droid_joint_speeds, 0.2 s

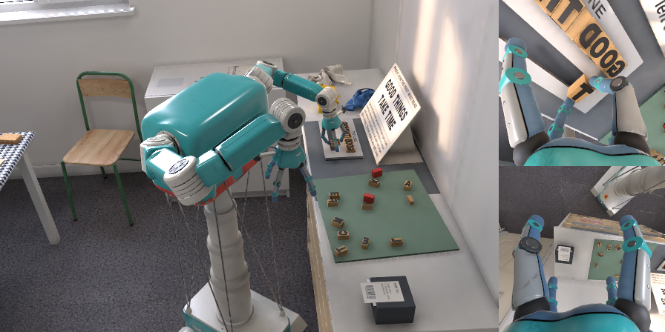R joints 99 53 -60 90 -72 110 154, 446 -183 439, -1 0 -100, 0 100 0, 126, tips 0 -73 123, 72 0 123, 0 72 123, -72 0 123. L joints -47 58 26 119 -120 71 35, 178 581 58, 18 6 -98, 80 57 18, 35, tips 0 24 123, 89 0 114, 0 -24 123, -90 0 114. Torso joints 546. Base. Camera 1056 -1094 1288, -52 63 -58, 81 59 -8

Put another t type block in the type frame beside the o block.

[0.00, 0.01, 0.00, 0.01, 0.00, 0.00, 0.00, 0.00, 0.000, 0.000, 0.000, 0.000, 0.000, 0.000, 0.000, 0.000, 0.000, 0.000, 0.000, 0.000, 0.07, -0.04, -0.14, -0.06, -0.10, -0.06, 0.00, 0.84, 0.000, 0.000, 0.000, 0.000, 0.000, 0.000, 0.000, 0.000, 0.000, 0.000, 0.000, 0.000, 0.000, 0.000, 0.000, 0.00]
